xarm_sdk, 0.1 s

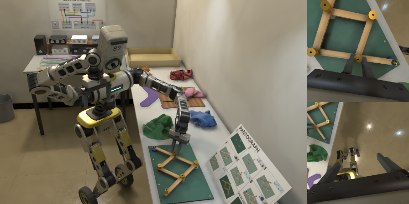R 331 -269 421, 0 0 -100, 0 -100 0, 110. L 543 72 57, 5 -29 -96, -98 -18 0, 24. Base. Camera 1165 -800 999, -59 63 -51, 71 70 5
right.set_servo_cartesian([331.1, -268.5, 421.4, 180.0, 0.0, 0.0])
right.set_gripper_position(850)
left.set_servo_cartesian([543.0, 71.5, 57.4, 179.9, -17.2, -79.8])
left.set_gripper_position(184)
base.move(0.0, 0.0, 0.0)

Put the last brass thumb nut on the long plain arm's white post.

right.set_servo_cartesian([331.2, -268.6, 421.3, 180.0, 0.0, 0.0])
left.set_servo_cartesian([543.2, 71.5, 57.3, 180.0, -17.2, -79.8])
left.set_gripper_position(300)
